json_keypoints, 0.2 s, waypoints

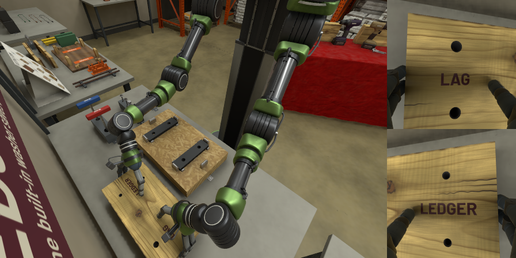R 779 49 884, 35 19 -92, 6 -98 -17, 116, tips 0 -64 146, 12 69 145, -12 69 145. L 778 286 885, 35 -19 -92, -6 -98 18, 115, tips 0 63 145, 12 -69 145, -12 -69 145. Base. Camera 834 429 1525, -49 -47 -73, -71 71 2
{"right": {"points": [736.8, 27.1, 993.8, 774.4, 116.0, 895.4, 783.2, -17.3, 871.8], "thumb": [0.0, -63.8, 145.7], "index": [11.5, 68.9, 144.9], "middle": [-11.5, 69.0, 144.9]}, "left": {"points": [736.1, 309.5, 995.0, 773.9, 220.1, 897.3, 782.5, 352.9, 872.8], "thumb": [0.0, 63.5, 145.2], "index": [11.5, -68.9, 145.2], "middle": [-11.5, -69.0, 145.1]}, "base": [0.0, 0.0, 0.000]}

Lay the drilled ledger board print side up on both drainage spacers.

{"right": {"points": [736.1, 32.8, 1016.7, 773.3, 116.2, 918.5, 782.6, -0.8, 895.5], "thumb": [0.0, -64.1, 145.6], "index": [11.5, 39.7, 148.8], "middle": [-11.5, 38.5, 148.9]}, "left": {"points": [736.5, 303.4, 1016.2, 773.8, 219.6, 918.5, 782.7, 336.1, 894.7], "thumb": [0.0, 63.8, 145.2], "index": [11.5, -37.5, 149.2], "middle": [-11.5, -37.5, 149.1]}}
